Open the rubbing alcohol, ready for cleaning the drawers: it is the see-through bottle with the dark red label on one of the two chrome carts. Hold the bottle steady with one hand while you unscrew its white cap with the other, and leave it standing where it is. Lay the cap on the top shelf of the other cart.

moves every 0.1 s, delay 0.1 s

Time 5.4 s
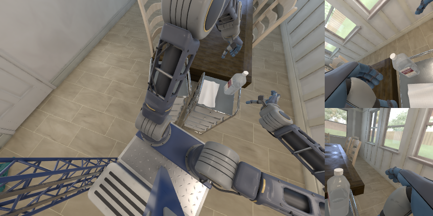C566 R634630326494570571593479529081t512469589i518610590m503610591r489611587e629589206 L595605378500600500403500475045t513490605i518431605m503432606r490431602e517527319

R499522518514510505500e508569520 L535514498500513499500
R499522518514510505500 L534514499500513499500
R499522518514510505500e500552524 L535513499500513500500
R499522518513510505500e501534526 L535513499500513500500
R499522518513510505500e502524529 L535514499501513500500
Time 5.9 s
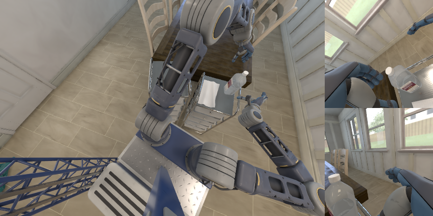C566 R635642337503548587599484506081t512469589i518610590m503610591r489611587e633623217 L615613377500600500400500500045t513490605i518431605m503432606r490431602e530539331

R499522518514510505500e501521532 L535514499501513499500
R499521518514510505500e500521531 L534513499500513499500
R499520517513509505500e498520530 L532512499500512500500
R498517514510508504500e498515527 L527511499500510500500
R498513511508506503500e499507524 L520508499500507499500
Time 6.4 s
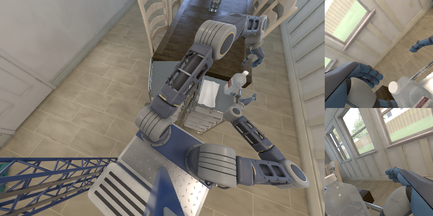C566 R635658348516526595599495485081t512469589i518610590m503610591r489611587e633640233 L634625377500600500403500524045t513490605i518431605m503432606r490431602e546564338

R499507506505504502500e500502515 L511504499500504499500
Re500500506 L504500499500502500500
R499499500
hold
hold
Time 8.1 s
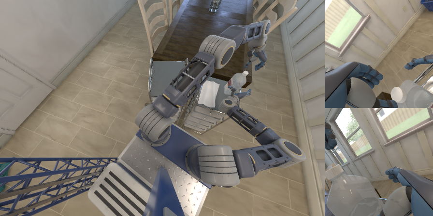C566 R638664365520519596598500480081t512469589i518610590m503610591r489611587e635634253 L640630377500600500405500531045t513490605i518431605m503432606r490431602e552574340

R503502517 L499504499
R502502514e498496516 L499504499
R501502510e500490514 L499504499
R501500507e500490511 L499503499
Re500494506
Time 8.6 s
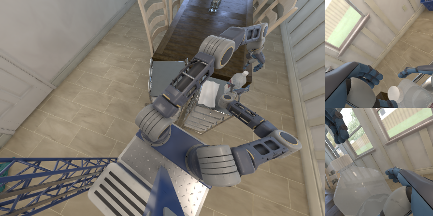C566 R639665373520519596598500480081t512469589i518610590m503610591r489611587e634632263 L640633377500600500405500531045t513490605i518431605m503432606r490431602e552575340

hold
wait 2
Rt500505504i500495504m500495504r500495504 L499499499
L498501499
Rt500504504i500496504m500496504r500495504 L498502499
Ri500496503m500496503r500495504 L499502500
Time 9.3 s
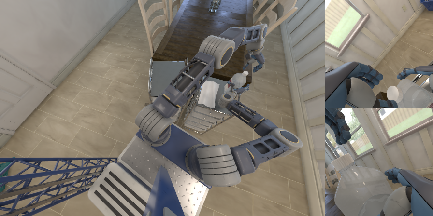C566 R640665374520519596598500480081t512472591i518606593m503607593r489608590e634631264 L640634377500600500405500531045t513490605i518431605m503432606r490431602e551575340

Rt500501502i500495504m500496504r500496504 L499502500
Rt500502502i500495504m500495504r500496504 L499503499
R499499500t500503502i500495504m500495504r500495504 L498503499
Rt500504502i500494504m500494504r500493504 L498503499
Rt500504502i500493504m500494503r500493504 L499503499
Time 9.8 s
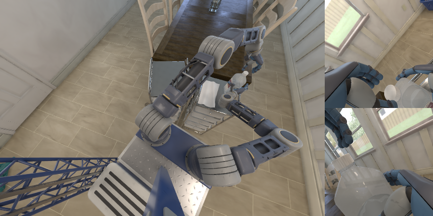C566 R640665374520519596598500480081t513475595i518600598m503601599r489601596e634631264 L639636377500600500405500531045t513490605i518431605m503432606r490431602e551575340

Rt500504502i500493504m500494503r500493503 L499503499
Rt500504503i500494504m500495503r500494503 L498503499
Rt500503503i500494503m500496503r500495503 L498503500
Rt500503502i500494502m500495502r500496502 L499502500
Rt500504501i500494501m500494501r500495501 L499503499
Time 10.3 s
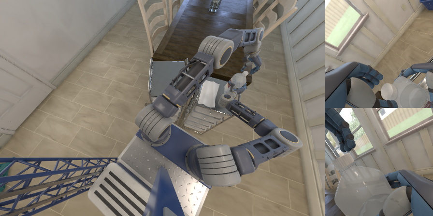C566 R640665374520519596598500480081t513481599i518590604m503592604r490591601e634631264 L639638377500600500405500531045t513490605i518431605m503432606r490431602e551576341

Rt500508504i500497501m500495501r500495500 L499503499
Rt500505503i500494500m500494500r500496500 L499503499
Rt500504502i500494500m500495500r500496500 L499503499
Rt500505502i500501500m500495500r500495500 L498503499
Rt500501500i500504500m500495500 L498502499
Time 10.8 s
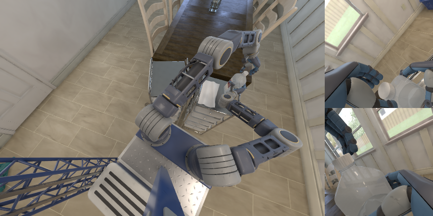C566 R640666374520519596598500480081t512488603i517581605m503584605r490585602e634631264 L639640377500600500405500531045t513490605i518431605m503432606r490431602e551576341

Rm500495500r500495500 L499502500
Rm500495500r500495500 L499502500
Rm500495500r500495500
Rt500507503i500497501m500499500r500498500 L499499499
Rt500514504i500493502m500498500 L499499499
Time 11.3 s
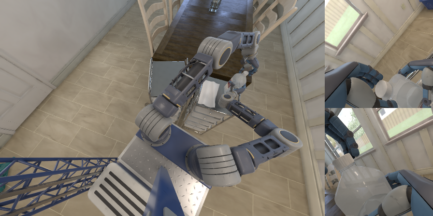C566 R640665374520519596598500480081t513488602i517585605m503578605r490577602e634631264 L639642377500600500405500531045t513490605i518431605m503432606r490431602e551577342

Rt500520504i500490502m500496500r500498500
Rt500520504i500489502m500494500r500496500
Rt501517503i500489502 Lt500495500i500505500m500505500r500505500
Rm500493500r500495500 L502499499
Rm500494500 L504499499t500494500i500505500m500506500r500505500
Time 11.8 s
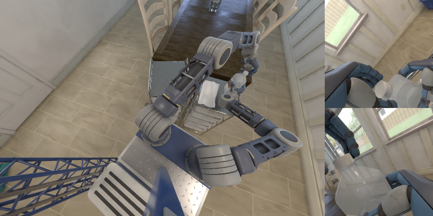C566 R639665374520519596598500480074t512494604i518582606m503577605r490577602e634631264 L639642377500600500405500531044t513489605i518432605m503433606r490432602e551577341

Lt500495500i500505500m500506500r500505500
L500499500t500495500i500506500m500506500r500505500
Lt500495500i500506500m500506500r500505500
Lt500495500i500506500m500506500r500505500
Lt500500499i500506500m500501500r500505500
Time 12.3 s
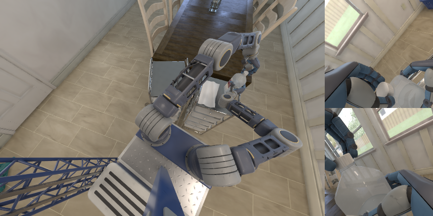C566 R640665374520519596598500480072t513495605i518582606m503577606r490576602e634631264 L640642377500600500405500531027t513482605i518441606m503441606r490440602e552579341

L499499499t500492498i500504499m500503499r500507500
Rt499515502 Lt501479494i500510497m500506497
Lt503469488i499515494m500509496
Lt502475492i499513496m500508497
L499499499500499500500m501509497r500501500
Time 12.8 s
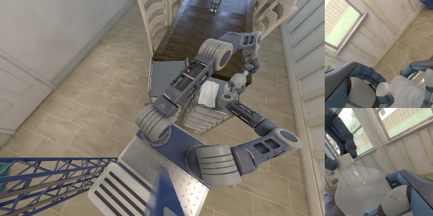C566 R640665374520519596598500480071t513496605i518582606m503576606r490576602e634631264 L640642377500600500405500531023t513479604i518444605m503443605r490448602e552579341

L499499499500494500500
L500498499500487500500
L500498499500479500500
L500499499501472500500t503473490i499515495m500510496
L500499499501465500500t504475491i499514495
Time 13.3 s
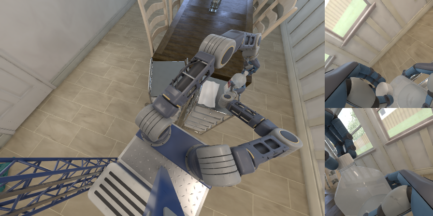C566 R640665374520519596598500480070t513496605i518581606m503576606r490576602e634631264 L640642377500600500401500513023t512479604i518444605m504442606r490449602e551572339

L500500500500460500500t504476492i500513496m500510497
L500500500500459500500t504475491i500514495
L500500500500458500500t503471489i500516494m500510496
R500499499 L500500500500457501500t503469487i499518494m500511496
Rt498513502i499491501m500495499 L500500500500458501500t503467486i499518493
